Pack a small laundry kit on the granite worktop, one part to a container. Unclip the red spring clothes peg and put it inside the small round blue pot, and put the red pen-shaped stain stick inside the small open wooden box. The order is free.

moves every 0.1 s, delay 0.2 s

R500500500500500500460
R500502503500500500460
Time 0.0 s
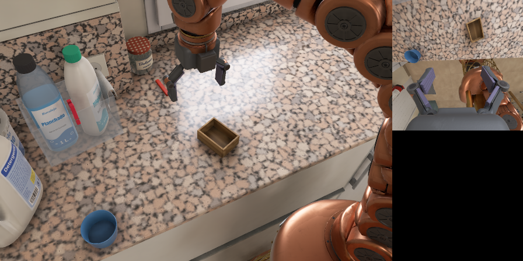C552 R502633379500600500591500542096e552563349

R498505507500500500460
R495511515500499500460
R492518524500499500460
R490524533500499500460
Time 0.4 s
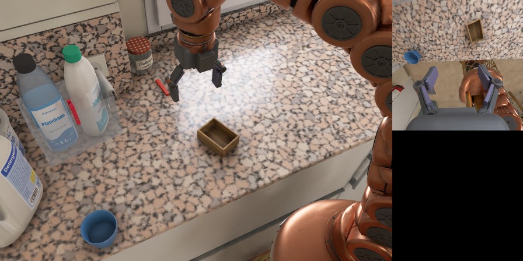C552 R501636382500600500590500543076e551564352

R488529539500498500466
R486531542
R487532542501498501500
R487533541
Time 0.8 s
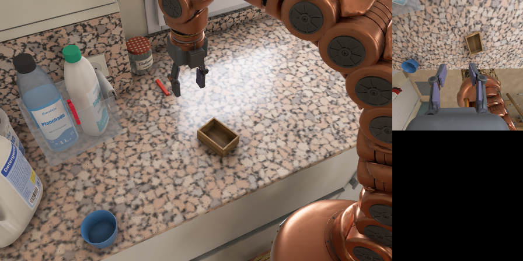C552 R496647398501600499589500545040e543572365

R487532542501498501500
R486532543
R486532542501498501500
R487533542
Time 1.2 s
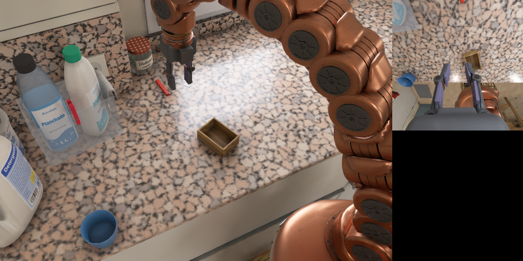C552 R491660415500600499588500547033e535583379

R487532543501498501500
R486533542
R485534541501498501500
R486534539501498501500
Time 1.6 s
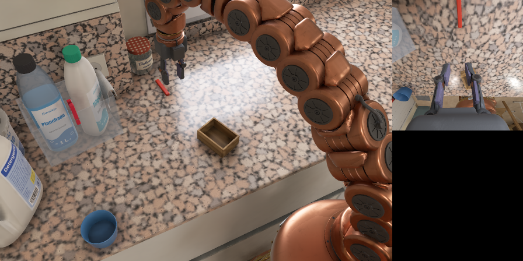C552 R485674433501600499587500549033e526599394

R487533536
R488529531501499501500
R490525524
R492518516501499500500e494531515
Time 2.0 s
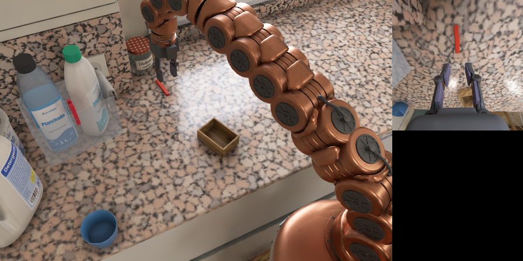C552 R480687448500600499586500551033e519618407

R495511509
R498507503
R498502501
R499501501500500501500
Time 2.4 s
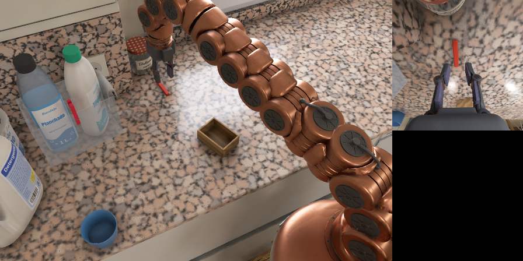C552 R477693453501600500585499552033e517628411

hold
hold
R500500500
R499503501
R498507501
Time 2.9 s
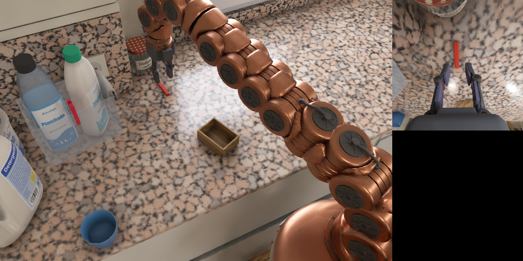C552 R477693453500600500585500552033e517628411

R497514502
R496520502
R497522502
R499519500
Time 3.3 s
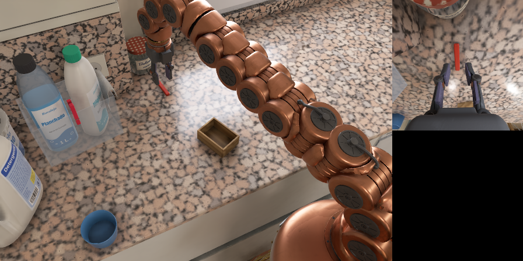C552 R476697454500600500585500552033e516633412

R500513500
R500507500
R501504500
hold
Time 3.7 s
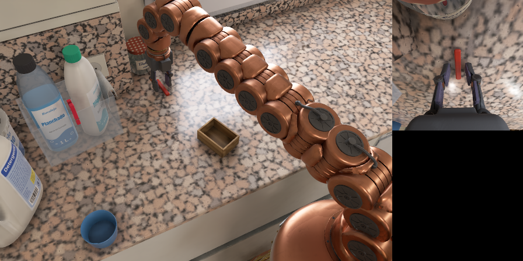C552 R475704454500600500585500552033e516635413

hold
R500500500500500500477
hold
hold
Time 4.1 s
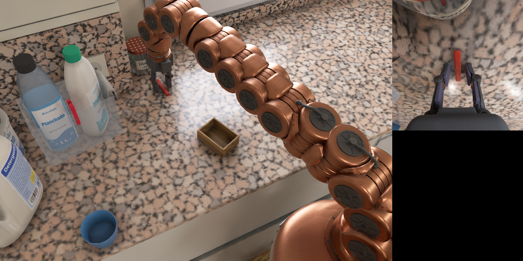C552 R475705454500600500585500552033e516634413

hold
hold
hold
hold
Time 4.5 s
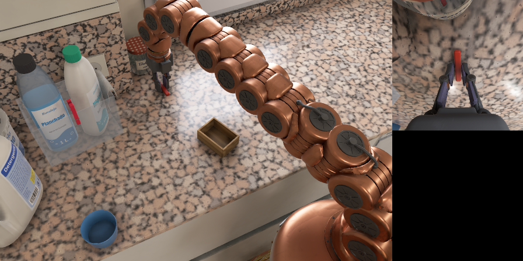C552 R475705454500600500585500552014e516634413

R500499500500500500496
hold
hold
hold
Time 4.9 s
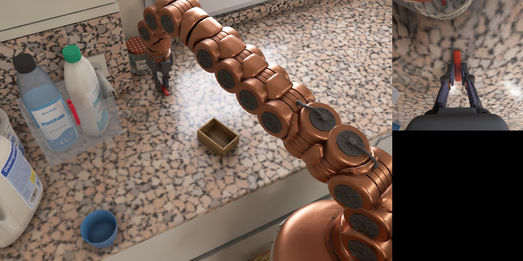C552 R475705454500600500585500552013e516634413

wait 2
R502495498
R505489495
R510479489
R515472484500499500500
R520474477500498500500
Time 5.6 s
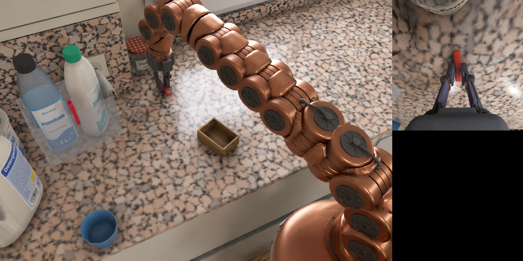C552 R477701452500600500585500552013e518627410

R522477474500497500500
R524480472499497499500
R525484470499496499500
R527488467499495499500
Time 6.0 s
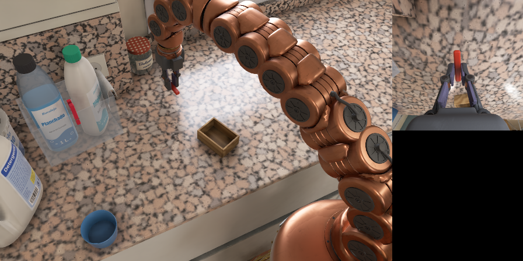C552 R486691441499600501583500555013e526608401

R530491463500495499500
R533493460499494499500
R534495458499494500500
R534498458499493499500
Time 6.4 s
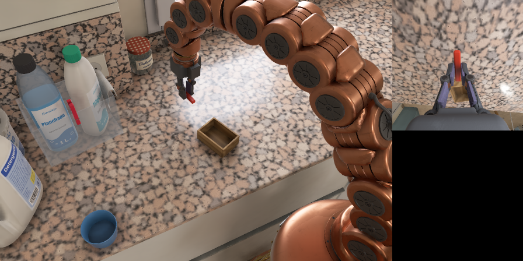C552 R499687426500600501579500561013e536594388

R532500458499493499500
R529502462499494499500
R525505468499495499500
R519507476499496499500
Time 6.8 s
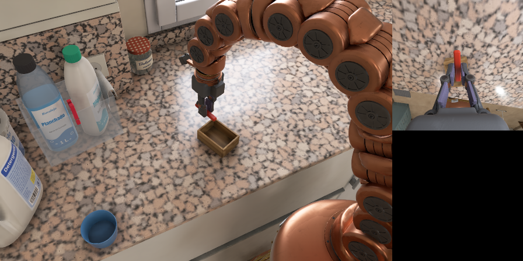C552 R513687408499600501573500568013e546586376

R511507486
R505506493
R501505498
hold
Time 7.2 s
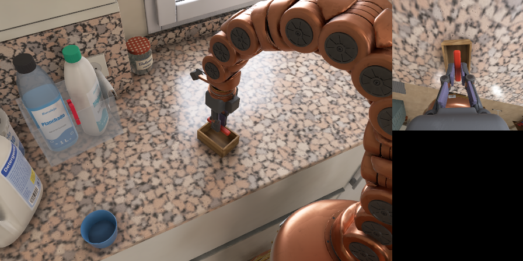C552 R519690401500600500571500571013e550585372

R500501500
hold
hold
hold
R500503500
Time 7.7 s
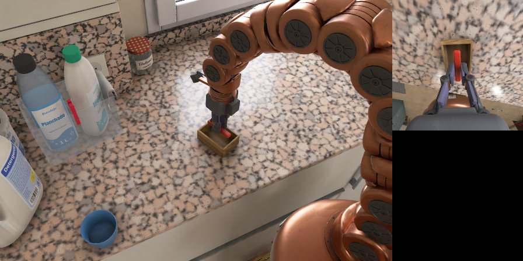C552 R519691401500600500571500571013e549585372

R501508500
R501516500500499500500
R501521500
R500522499
R500519499
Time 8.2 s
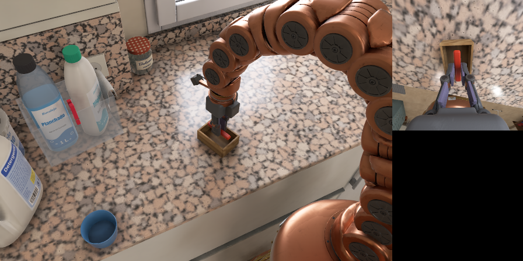C552 R519696401500600500570500571013e547589374

R501514499
R501509500
hold
R500502500
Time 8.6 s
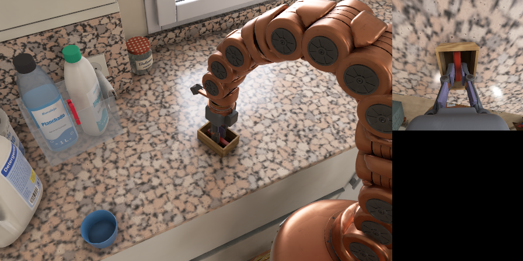C552 R519703401500600500570500572013e545592376

hold
R500500500
R500499500500500500510
R500500500500500500507
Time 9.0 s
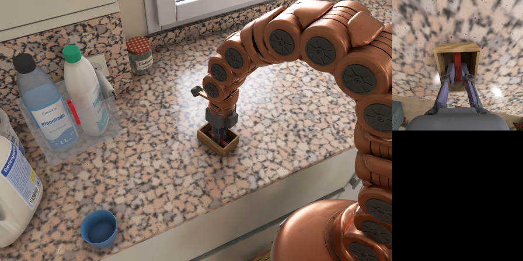C552 R519704401500600500570500571013e545593376

hold
hold
R500499500
R500494500
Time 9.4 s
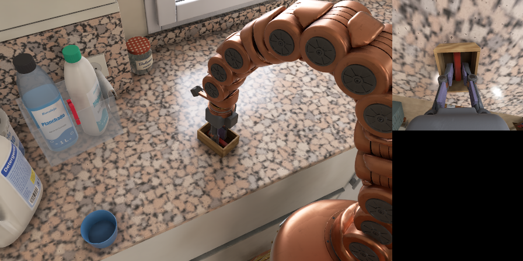C552 R519704401500600500570500572020e545593376

R500486500
R500473500
R497462500500499501500
R485456499500494503500
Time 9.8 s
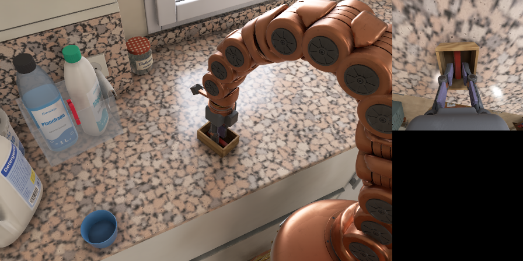C552 R519699401500600500570500572020e547589374

R470456499500489504516
R459461498500485505500
R454467497499483506500
R451471497500482508500
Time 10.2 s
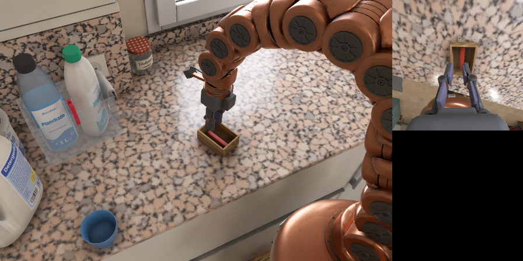C552 R510681400496600500562502579023e549581370

R451473497501482508500
R451476496502482509500
R450477497502482509500
R451479496502481508500
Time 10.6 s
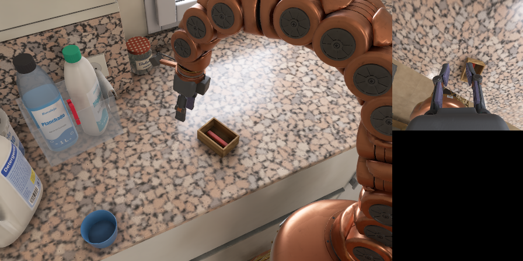C552 R490669399486599499539507592036e543580370

R450478497503482509500
R450478497504482509500
R451479496504482509500
R450478496505482509500
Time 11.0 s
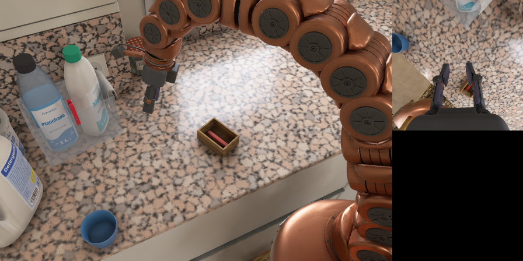C552 R470660397476597497513506599036e533582371

R450479497505483509500
R451482497506484509500
R453484497506484509500
R459489497505486507500
